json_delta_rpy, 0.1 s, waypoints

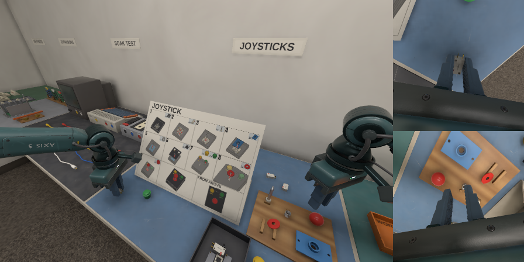R 357 -299 132, -1 0 -100, -30 95 1, 21. L 469 263 36, 1 1 -100, -99 10 0, 16. Base. Camera 119 0 473, 86 0 -51, 0 -100 0

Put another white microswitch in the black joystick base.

{"right": {"position": {"x": 0.0, "y": 0.2, "z": -0.6}}, "left": {"position": {"x": -26.0, "y": -41.0, "z": 13.0}, "rotation": {"roll": -0.1, "pitch": 0.5, "yaw": -16.0}, "grip": 0.11}, "base": {"forward": 0.7, "left": 0.3, "turn_left": 0.0}}
